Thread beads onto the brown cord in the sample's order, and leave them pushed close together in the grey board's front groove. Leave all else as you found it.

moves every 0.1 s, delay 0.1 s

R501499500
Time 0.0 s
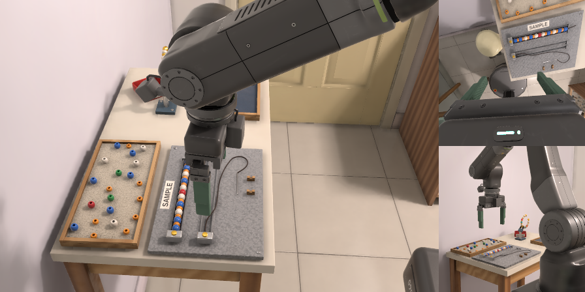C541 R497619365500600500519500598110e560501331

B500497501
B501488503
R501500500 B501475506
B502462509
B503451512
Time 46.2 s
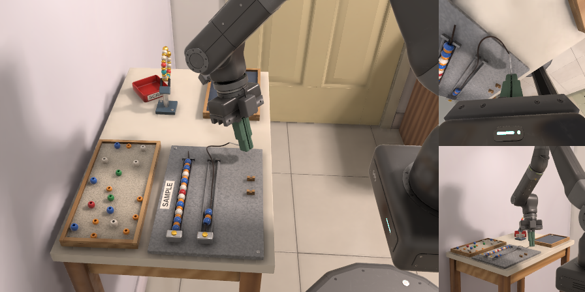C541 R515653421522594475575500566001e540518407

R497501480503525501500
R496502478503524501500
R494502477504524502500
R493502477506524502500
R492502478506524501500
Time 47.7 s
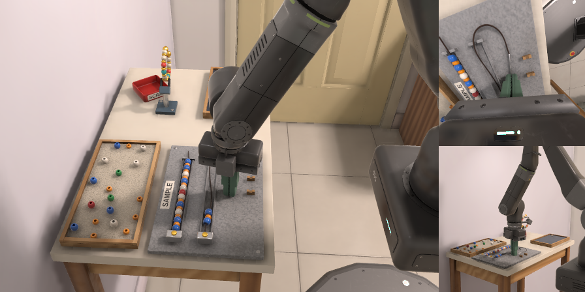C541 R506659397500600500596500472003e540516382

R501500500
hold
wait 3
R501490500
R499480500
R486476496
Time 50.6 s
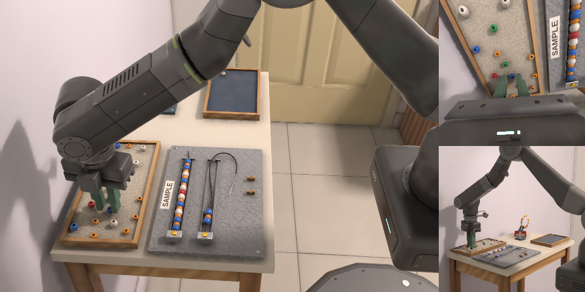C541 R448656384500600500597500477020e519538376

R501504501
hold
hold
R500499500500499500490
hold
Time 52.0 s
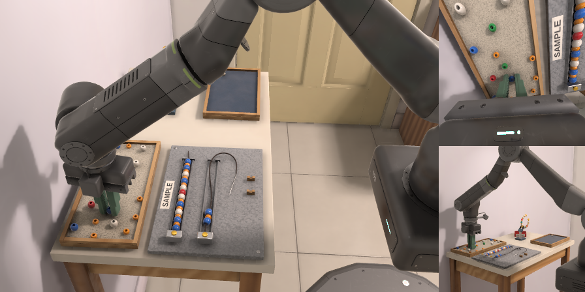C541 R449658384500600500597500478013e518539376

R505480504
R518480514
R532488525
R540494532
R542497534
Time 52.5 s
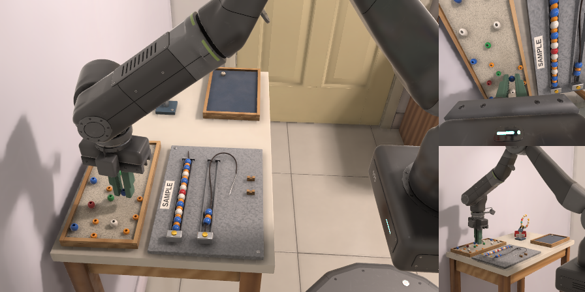C541 R458651391500600500597500478013e524531379

R542499533
R542499533
R542499533
R542499533
R542499533
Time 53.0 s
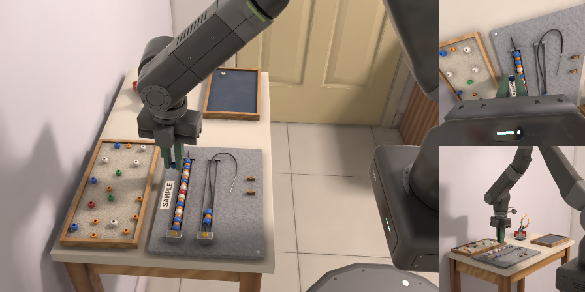C541 R480651409500600500597500478013e534520389

R542499533
R541499532
R539500530
R529502522
R519506514
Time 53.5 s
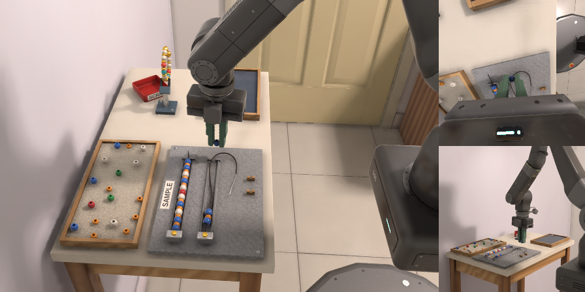C541 R501651425500600500597500478013e543514399

R509509507
R504512502
R501512499
R501511499
R501506500
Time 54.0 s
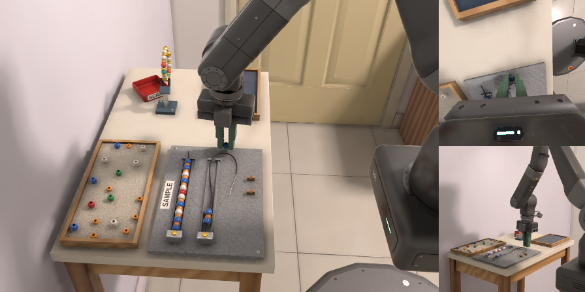C541 R504656428500600500597500478013e541516402

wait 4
R500499499
hold
R500499499
hold
hold
hold
R501502500
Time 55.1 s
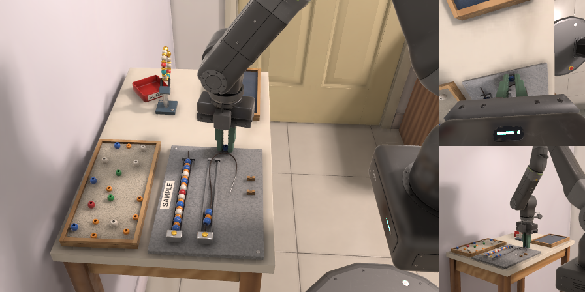C541 R504657428500600500597500478013e540517402

R501503500500501500510
R501502500500501500505
R501500500
hold
hold
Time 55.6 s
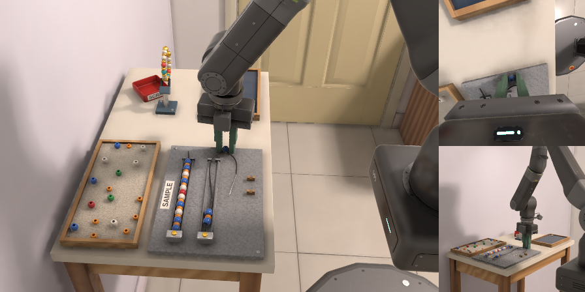C541 R504659428500600500597500477018e539518403

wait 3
R501490500
R499480498
R488477492
R475482485
R463490480
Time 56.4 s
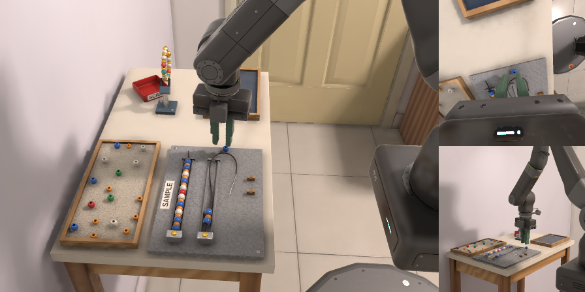C541 R501651426500600500597500477018e543514401

R458496476
R456499475
R456499475
R457499475
R457499475
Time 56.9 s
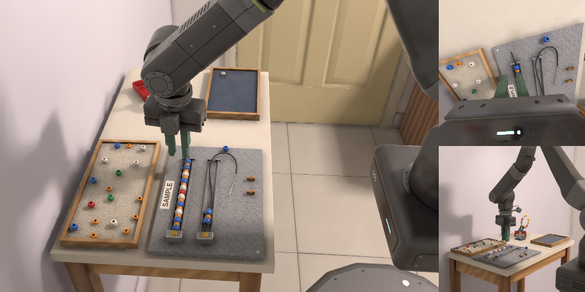C541 R478650414500600500597500477018e535520393

R456499475
R456499476
R457500476
R459500477
R467503483
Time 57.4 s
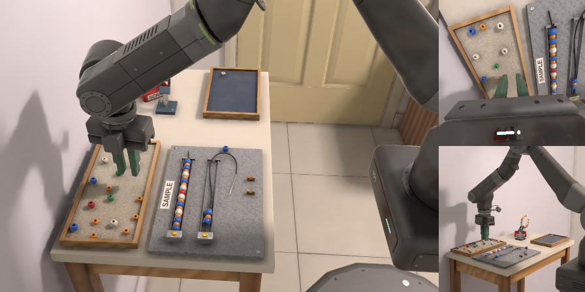C541 R454650401500600500597500477018e524530386

R477507490
R489510498
R497511504
R501507505
hold
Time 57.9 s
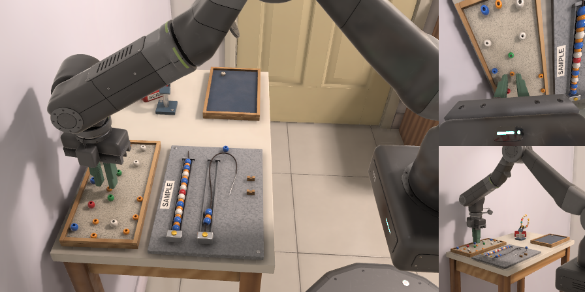C541 R445654398500600500597500477018e518539383

hold
hold
R501503500
R501507500
R502509500500499500500
R502508500
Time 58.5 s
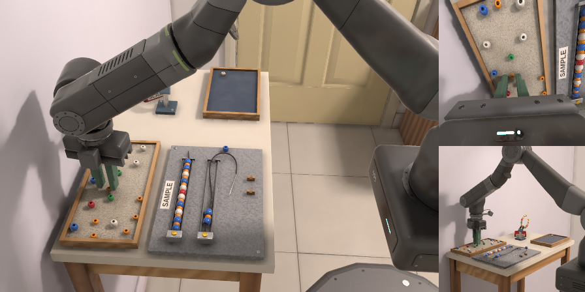C541 R445656399500600500597500477018e517540384

R501504500
hold
hold
R501499500500500500491
hold
hold
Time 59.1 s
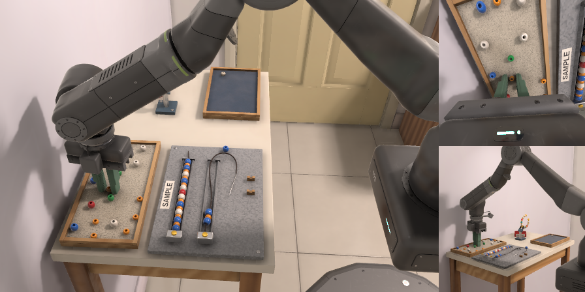C541 R445658399500600500597500478018e516541384

hold
hold
hold
R502490501500500500497
R505481502
R519480509
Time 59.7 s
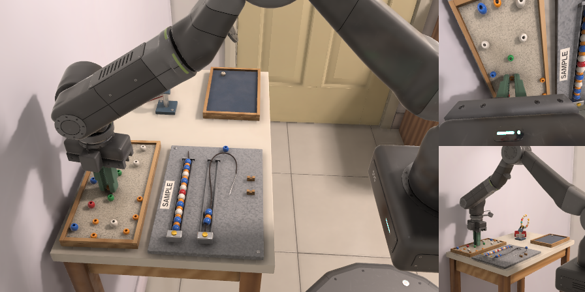C541 R446656399500600500597500478011e517541384

R534487517
R543493522
R545496523
R546498523
R546499523
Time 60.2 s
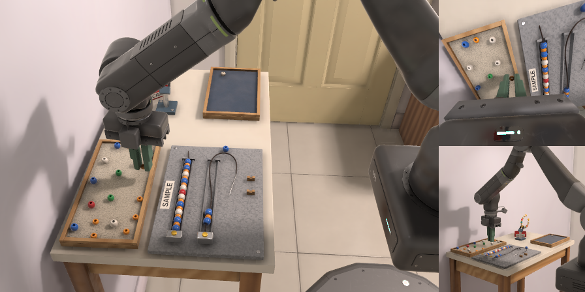C541 R465651408500600500597500478011e526528388

R546499523
R546498524
R546498523500500500500
R546499523
R544499522
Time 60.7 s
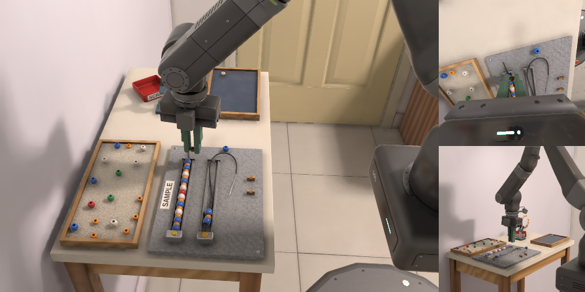C541 R489651420500600500597500478011e537518396

R539499519
R528503513
R516508507
R507510503
R503510501
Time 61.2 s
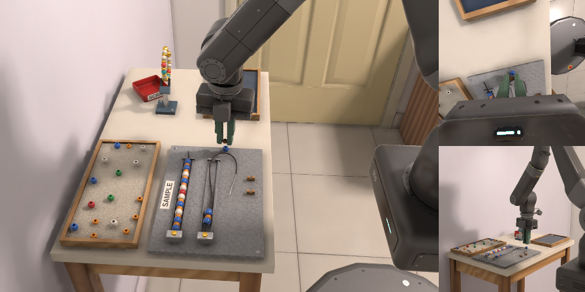C541 R504653428500600500597500478011e543514401

hold
hold
R501499499
hold
hold
R500501500
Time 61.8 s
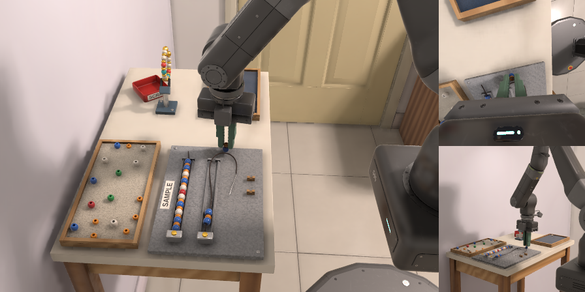C541 R504655428500600500597500478011e542516402

R501503500500500500509
R501502500
hold
hold
hold
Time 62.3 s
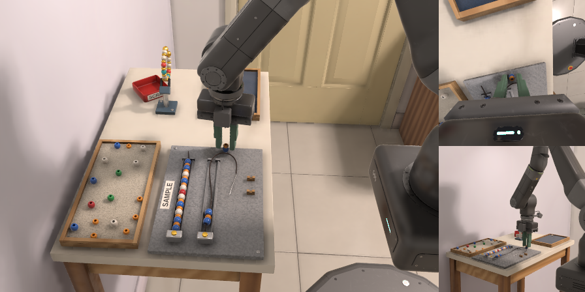C541 R504656428500600500597500478020e541516402

hold
R501490499
R498481499
R484480499
R467487498
R454494497
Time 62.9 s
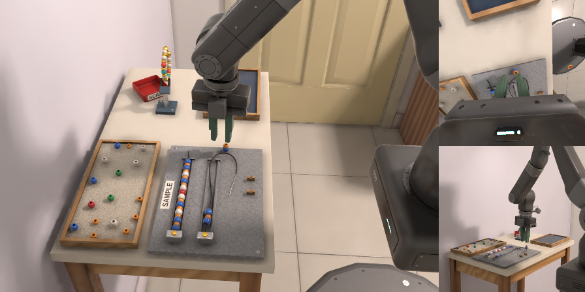C541 R500650428500600500597500478020e544514401

R451498497
R450500497
R450501497500501501500
R451501497
R453501498
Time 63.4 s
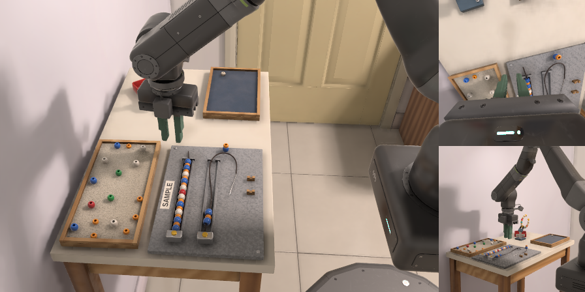C541 R473649427500600500597500477020e533523399

R463504500
R476508502
R489510504
R498511506
R501507504
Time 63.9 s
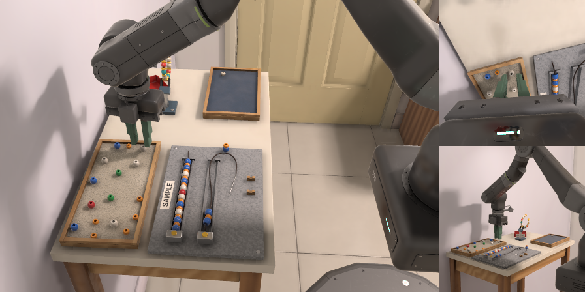C541 R458653428500600500597500477020e523533400

hold
hold
hold
R501503500
R501507499
R501509499
